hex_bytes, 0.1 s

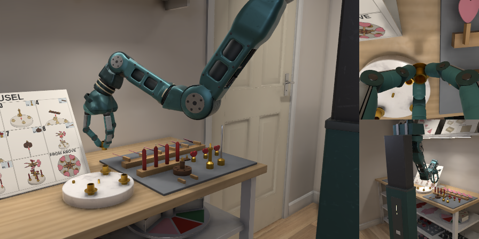R -232 246 935, 3 100 4, 99 -3 11, 16, tips 0 -14 152, 16 9 153, -15 8 153. Base. Camera 1162, 0 18 98, 100 0 0

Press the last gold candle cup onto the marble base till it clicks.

6EE72E7F48047F7740FDB800800800800800800800800800800800800
